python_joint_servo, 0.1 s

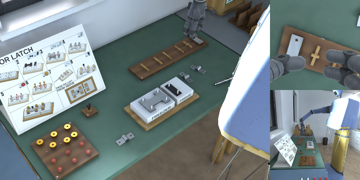R joints 85 79 -118 110 -59 -11 31, 522 -592 95, 0 1 -100, 7 100 1, 30, tips 0 -27 159, 15 26 160, -15 25 160. Torso joints 878. Base. Camera 48 766 1111, 36 -61 -71, -86 -52 1
arm.servo_j([1.490, 1.385, -2.055, 1.917, -1.030, -0.195, 0.549])
arm.gripper.move(0.030)
arm.move_thumb(0.000, -0.027, 0.159)
arm.move_index(0.015, 0.026, 0.160)
arm.move_middle(-0.015, 0.025, 0.160)
torso.move(0.878)
base.move(0.000, 0.000, 0.000)

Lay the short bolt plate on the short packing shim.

arm.servo_j([1.450, 1.391, -2.046, 1.838, -0.993, -0.177, 0.629])
arm.move_index(0.015, 0.025, 0.160)
